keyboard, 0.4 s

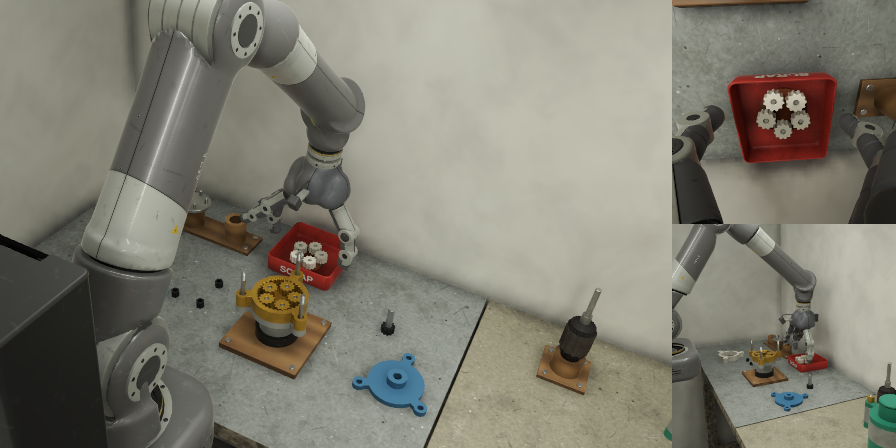R 39 780 1035, -5 100 3, -87 -5 50, 125, tips 0 -77 176, 30 121 161, 0 72 178, -30 121 160. Camera 853, 7 58 81, 99 -11 0

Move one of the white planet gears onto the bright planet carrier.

> d5 w2 q2 x27 thumb 0 8 0 middle 0 -14 0
